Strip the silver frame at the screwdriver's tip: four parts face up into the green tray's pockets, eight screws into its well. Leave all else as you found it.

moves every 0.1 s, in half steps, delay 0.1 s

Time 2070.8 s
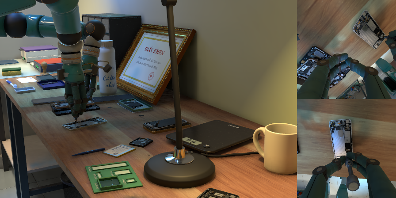C514 R441585549500600500559500419003t500491645i512509646m488513645e443492483 L442583586480595477467471410000t500506645i512496646m488497646e382523619

hold
hold
hold
R500498500
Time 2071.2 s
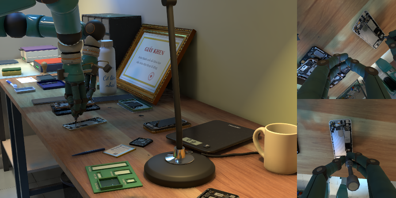C514 R441585549500600500559500419003t500491645i512509646m488513645e443492483 L442583586480595477467471410000t500506645i512496646m488497646e382523619

R500494500
Rt500518491i500492497m500479491
Rt500514493i500495498m500483492
hold
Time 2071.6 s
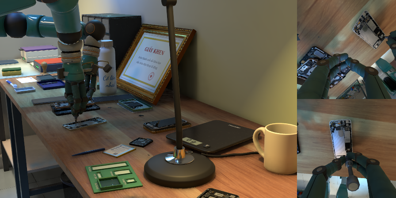C514 R441584549500600500559500419004t500490645i512509646m488513645e443492483 L443583586480595477467471410000t500506645i512496646m488497646e382523619

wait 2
R500502500
R500504500
R500506500
hold
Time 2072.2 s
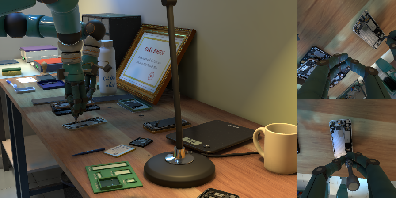C514 R441585549500600500559500419004t500490645i512509646m488513645e443492483 L443583586480595477467471410000t500506645i512496646m488497646e382523619

R500504500
hold
Rt500515492i500494497m500482492
R500504500t500518491i500492497m500480491
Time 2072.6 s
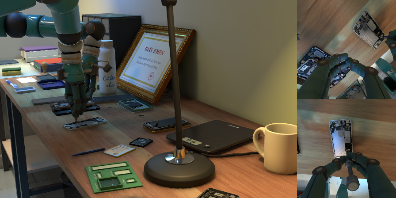C514 R441585549500600500559500419004t500490645i512509646m488513645e443492483 L442583586480595477467471410000t500506645i512496646m488497646e382523619

Rt500520490i500490496m500479490
Rt500521489m500478489
hold
hold
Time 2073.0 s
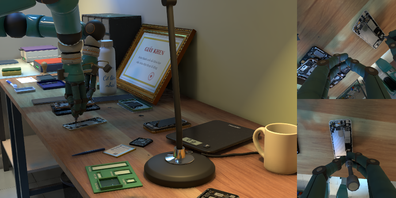C514 R441585549500600500559500419003t500491645i512509646m488513645e443492483 L442583586480595477467471410000t500506645i512496646m488497646e382523619

hold
hold
hold
hold
hold
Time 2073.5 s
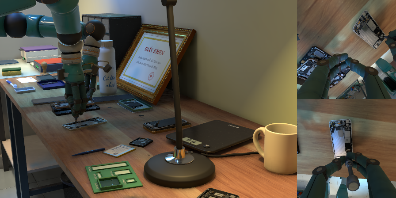C514 R441585549500600500559500419003t500491645i512509646m488513645e443492483 L442583586480595477467471410000t500506645i512496646m488497646e382523619

hold
hold
R498504500500472500500
R498504500500440500500
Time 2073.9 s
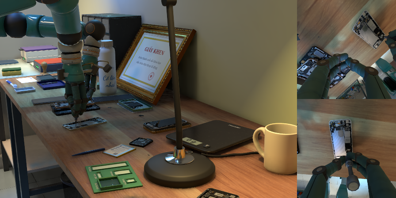C514 R441585549500600500560500420003t500491645i512509646m488513645e443492483 L442583586480595477467471410000t500506645i512496646m488497646e382523619

R498504500500416500500
R498504498500402500500e504512497
R496504499498396500500
R496504499498396500500
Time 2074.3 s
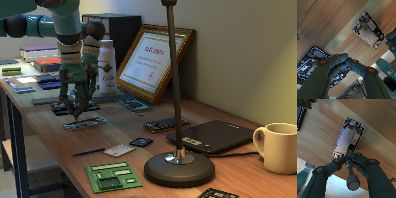C514 R440585549500600500596500471003t500491645i512509646m488513645e444495482 L443583586480595477467471410000t500506645i512496646m488497646e382523619

R497504496500396500500e503508495
R497502494500396500500
R497502494500396500500
R497502496498404500500
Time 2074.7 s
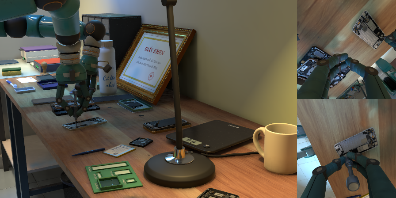C514 R439585549500600500589500545003t500491645i512509646m488513645e445497480 L442583586480595477467471410000t500506645i512496646m488497646e382523619

R500502498498438500500e500502502
R500502500500476500500
hold
hold
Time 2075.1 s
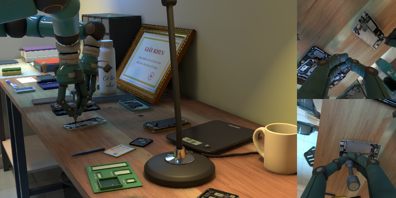C514 R439585548500600500567500574003t500491645i512509646m488513645e445497480 L442583586480595477467471410000t500506645i512496646m488497646e382523619

hold
hold
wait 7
R500498500
R500494500
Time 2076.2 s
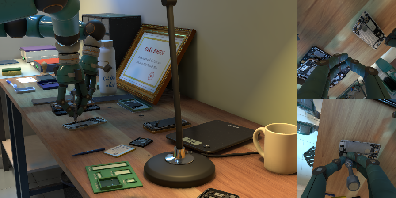C514 R439585548500600500567500574003t500491645i512509646m488513645e445497480 L442583586480595477467471410000t500506645i512496646m488497646e382523619

Rt500518491i500491496m500480491
R500496500t500514494i500495498m500483493
hold
R500500502t500514493
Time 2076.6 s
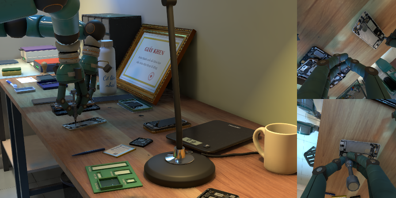C514 R439584548500600500567500574004t500490645i512509646m488513645e445496480 L443583586480595477467471410000t500506645i512496646m488497646e382523619

hold
R500502502
R500504500
R500504500
